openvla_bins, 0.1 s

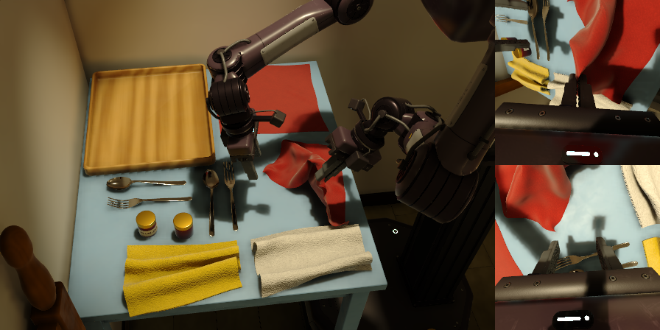R 15 -4 1240, 24 62 74, -12 78 -61, 56. L 164 23 1205, -58 59 56, 80 32 50, 3. Base. Camera 1039, 0 -66 -75

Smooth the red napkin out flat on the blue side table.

128 126 129 131 135 139 129 130 127 128 128 129 127 10 128 128 128
